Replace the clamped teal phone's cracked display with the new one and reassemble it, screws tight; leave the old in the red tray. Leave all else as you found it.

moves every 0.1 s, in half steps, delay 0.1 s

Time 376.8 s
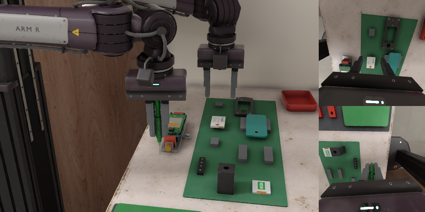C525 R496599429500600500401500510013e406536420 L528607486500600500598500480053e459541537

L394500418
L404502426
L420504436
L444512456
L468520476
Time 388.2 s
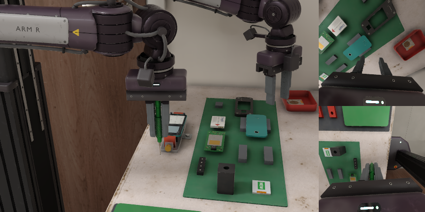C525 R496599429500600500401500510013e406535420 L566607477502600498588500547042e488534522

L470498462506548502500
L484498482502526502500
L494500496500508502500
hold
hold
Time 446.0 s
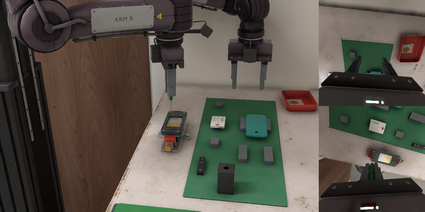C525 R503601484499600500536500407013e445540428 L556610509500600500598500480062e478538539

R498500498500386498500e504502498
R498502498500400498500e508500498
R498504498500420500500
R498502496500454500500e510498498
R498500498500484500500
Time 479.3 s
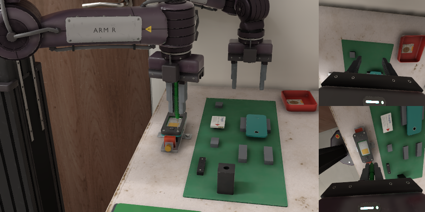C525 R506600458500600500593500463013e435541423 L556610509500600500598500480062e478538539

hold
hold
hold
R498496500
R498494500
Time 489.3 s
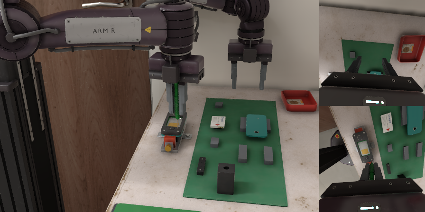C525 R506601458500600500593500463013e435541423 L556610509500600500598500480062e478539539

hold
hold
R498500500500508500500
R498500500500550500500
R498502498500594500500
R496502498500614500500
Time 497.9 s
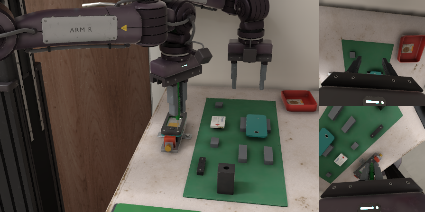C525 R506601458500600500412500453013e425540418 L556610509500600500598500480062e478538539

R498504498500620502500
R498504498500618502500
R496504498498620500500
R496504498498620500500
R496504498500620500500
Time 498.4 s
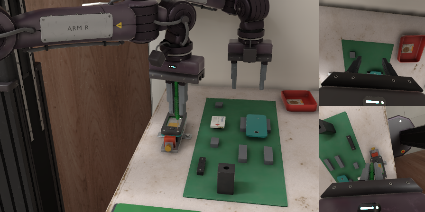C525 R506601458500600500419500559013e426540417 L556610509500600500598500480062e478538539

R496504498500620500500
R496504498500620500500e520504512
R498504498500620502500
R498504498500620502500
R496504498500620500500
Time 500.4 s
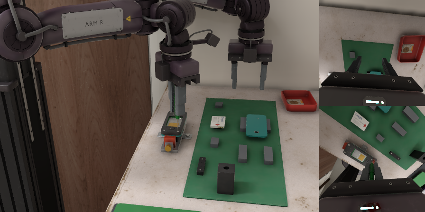C525 R506601458500600500564500424013e432541419 L556610509500600500598500480062e478539539

R498498498502384500500
R498498500502382498500
R498498500500382498500
R498498500500384500500
R498500500500384500500
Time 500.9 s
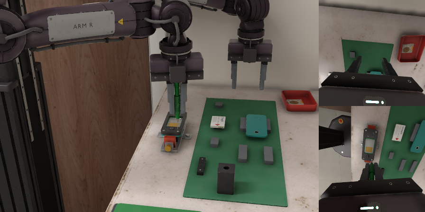C525 R506601458500600500597500525013e427541417 L556610509500600500598500480062e478539539

R498498500502382500500
R498498498500382500500
R498500500500382500500
R498500500500384500500
R498498500500384500500
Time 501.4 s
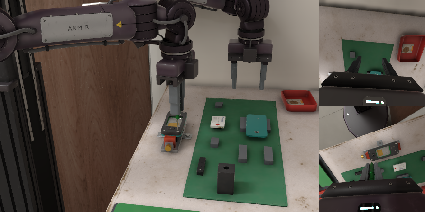C525 R506601458500600500519500598013e425541417 L556610509500600500598500480062e478539539

R498498498500382500500
R498500500500382500500
R498500500500384500500
R500498500500382500500
R498498500500382500500
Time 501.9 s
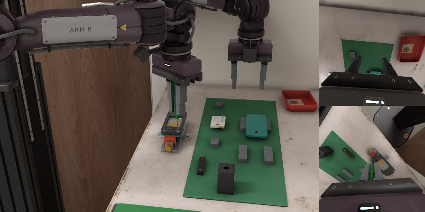C525 R506601458500600500420500560013e426541419 L556610509500600500598500480062e478539539

R498498500500382500500
R498500500500384500500
R498500498500384502500
R498498500500382502500
R498498500500382500500
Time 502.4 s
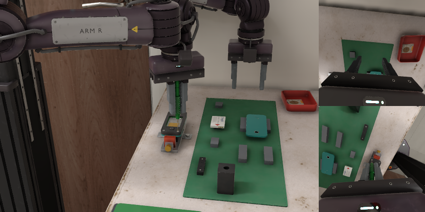C525 R506601458500600500411499454013e431541423 L556610509500600500598500480062e478539539

R498498498500382500500e518500502
R498500500502384500500e506498502
R496500500502384500500e504500500
R496498498500382500500e504502500
R498498498500382500500e502500500
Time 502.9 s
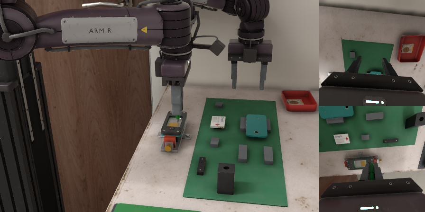C525 R506601458500600500503500400013e433541423 L556610509500600500598500480062e478538539

R498500500500382500500e504502500
R498500500500384498500e508502500
R498500500502400500500e512502500
R498504498500420500500e512498496
R498504500500454500500
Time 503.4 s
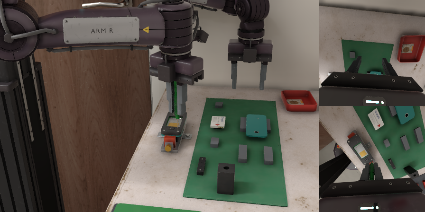C525 R506601458500600500587500451013e435541422 L556610509500600500598500480062e478538539

hold
hold
hold
R498502498500550500500
R498502498500600500500
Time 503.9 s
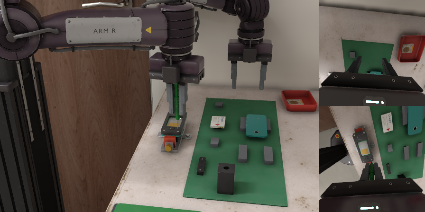C525 R506601458500600500591500459013e434541423 L556610509500600500598500480062e478538539

R496502498500618500500
R496502498500622500500
R496504498500622498500
R496504498500620500500
R496504498500620500500
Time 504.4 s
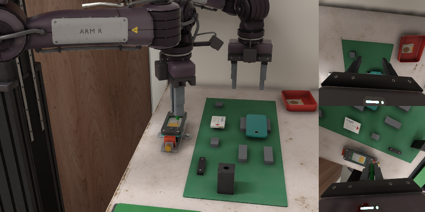C525 R506601458500600500505500400013e428541420 L556610509500600500598500480062e478538539

R496504498500622500500
R496504498500622500500
R498504498500622502500
R498504498500622502500
R496504498498620500500
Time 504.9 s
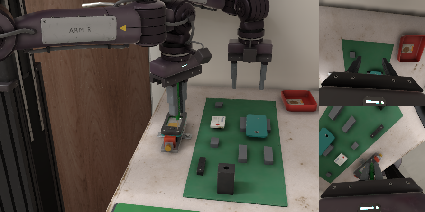C525 R506601458500600501412500453013e425541418 L556610509500600500598500480062e478538539

R496504498498620500500
R496504498500622500500
R496504498500622500500
R496504498500622500500
R498504498500622502500
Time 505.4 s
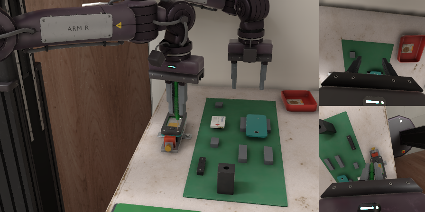C525 R506601458500600500419500559013e426541417 L556610509500600500598500480062e478538539

R498504498500622502500
R496504498500620500500e518502514
R496504498500622500500
R496504498500622500500
R496504498500622500500
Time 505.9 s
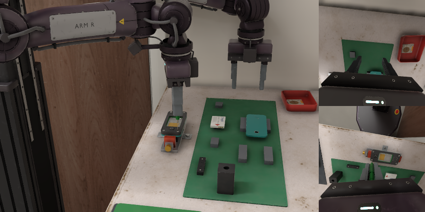C525 R506601458500600500518500598013e430541419 L556610509500600500598500480062e478538539

R496504498500622500500
R496504498500622500500
R496504498500622500500e508500514
R496504498500620500500e498500506
R496504498500620500500e496500508
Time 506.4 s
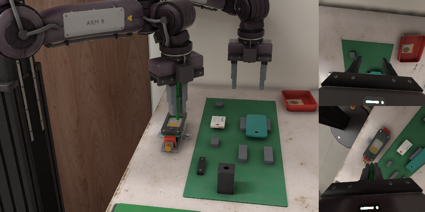C525 R506601458500600500597500526013e434541422 L556610509500600500598500480062e478538539

R496504498500622500500e496500508
R496504498500622500500e496500506
R496504498500622500500e496502506
R496504498500622500500e498502506
R496504498500610500500e496500502
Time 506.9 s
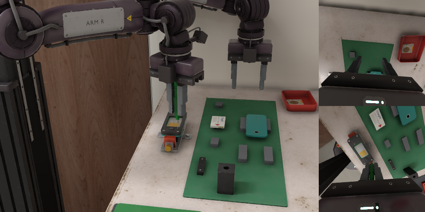C525 R506601458500600500565500424013e434541422 L556610509500600500598500480062e478538539

R498500498500554500500
R498496498500490500500
R498496500500436500500
R498496500500400500500
R498498498502384500500
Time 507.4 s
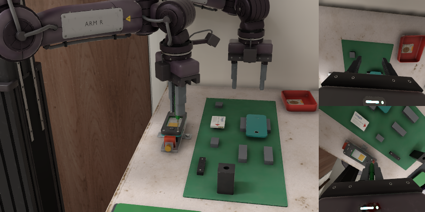C525 R506601458500600500564500423013e432541419 L556610509500600500598500480062e478538539

R498498498502382500500
R498498500500384498500
R498498500500384498500
R498498500502382500500
R496500500500382502500
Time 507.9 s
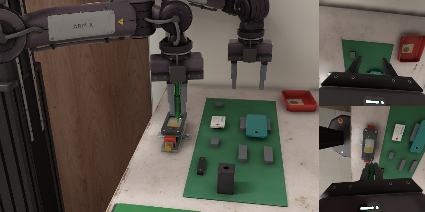C525 R506601458500600500597500525013e427541417 L556610509500600500598500480062e478538539

R498498500500384500500
R498498498500384500500
R498500500502382500500
R498500500502382500500
R498498500500384500500
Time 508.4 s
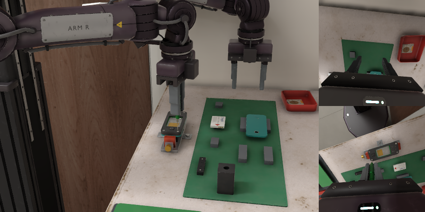C525 R506601458500600500520500598013e425540418 L556610509500600500598500480062e478538539

R498498500500382500500
R498500500500382500500
R498500500500384500500
R498498500500384500500
R498498500500382500500
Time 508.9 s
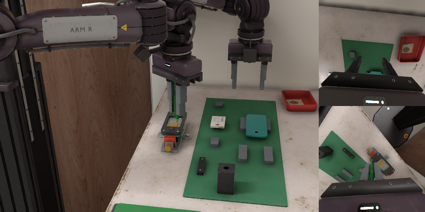C525 R506601458500600500420500560013e427541419 L556610509500600500598500480062e478538539

R498500500502382500500
R498500500502382500500
R498498498500382500500
R498498498500384500500
R498500500500384500500
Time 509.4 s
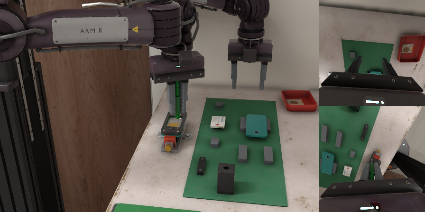C525 R506601458500600500411500454013e431541422 L556610509500600500598500480062e478538539

R498498500500382500500e518502506
R498498500500382500500e506500502
R496500500500384500500e502500500
R498500498500382500500e504500498
R498498498502382500500e502500500
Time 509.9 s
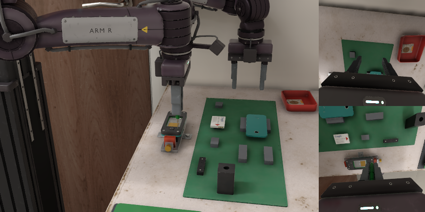C525 R506601458500600499503499400013e434541423 L556610509500600500598500480062e478538539

R498498498502382500500e502500500
R498500500500386500500e508502502
R498502500500400498500
R498504500500420500500e516500496
R498502498500454500500
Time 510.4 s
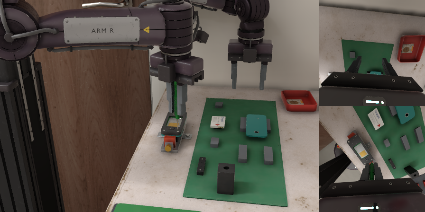C525 R506601458501600500587499451013e436541422 L556610509500600500598500480062e478538539

hold
R498500498500498500500
hold
hold
R498502500500550500500
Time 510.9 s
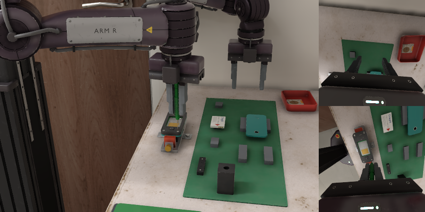C525 R506601458500600500593500463013e436541422 L556610509500600500598500480062e478538539

R498502500500600500500
R496502498500618498500
R496502498500620498500
R496504498500620500500
R496504498500620500500
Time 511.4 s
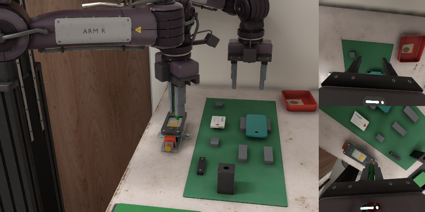C525 R506601458500600500526500404013e429541420 L556610509500600500598500480062e478538539

R496504498500620500500
R498504498500620500500
R498504498500620502500
R496504498500620500500
R496504498500620500500
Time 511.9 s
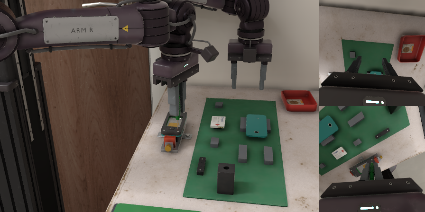C525 R506601458500600500424500435013e425540418 L556610509500600500598500480062e478538539

R498504498500620500500
R498504498498620502500
R496504498498620502500
R496504498500620500500
R496504498500620500500
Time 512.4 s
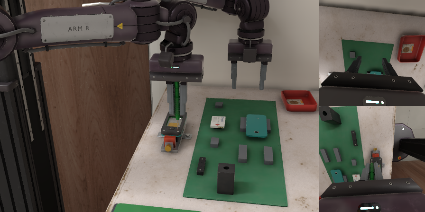C525 R506601458500600500408500540013e425540417 L556610509500600500598500480062e478538539

R496504498500620500500
R496504498500620500500
R496504498500620500500
R498504498500620502500e524504516
R496506498500620502500
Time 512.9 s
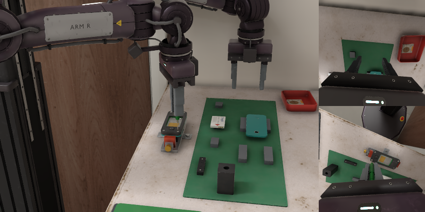C525 R506601458500600500496500600013e429541418 L556610509500600500598500480062e478538539

R496506498500620500500
R496508498500620500500
R496508498500620500500
R494508498500620500500e508500524
R496508498500620500500e496500516
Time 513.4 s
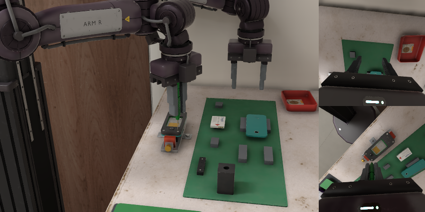C525 R506601458500600500588500547013e434541422 L556610509500600500598500480062e478538539

R496508498500622502500e494500512
R494508498500622500500e492500512
R494508498500620500500e492502510
R494508498500620500500e492502508
R496508498500620502500e494500510
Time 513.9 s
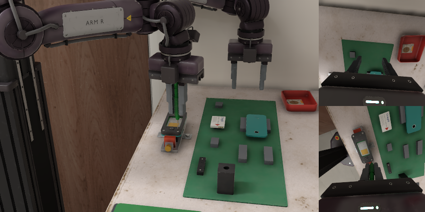C525 R506601458500600500580500440013e434541422 L556610509500600500598500480062e478538539

R496508498500608502500e494500508
R496502498500552500500e494502496
R498496500500488500500
R498496500500434500500
R498496498500398498500
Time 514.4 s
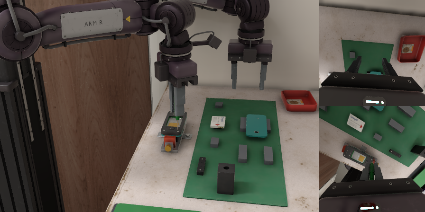C525 R506601458500600500548500412013e433541420 L556610509500600500598500480062e478539539

R496498498500386498500
R498496500500384500500
R498498500500382500500
R500498500502382500500
R498500498502384500500
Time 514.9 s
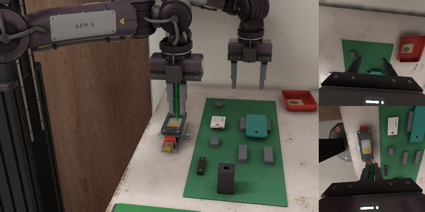C525 R506601458500600500600500502013e428541417 L556610509500600500598500480062e478539539

R498500500500382500500
R498498500500382498500
R498498500500382500500
R498500498500384500500
R498500500500384500500
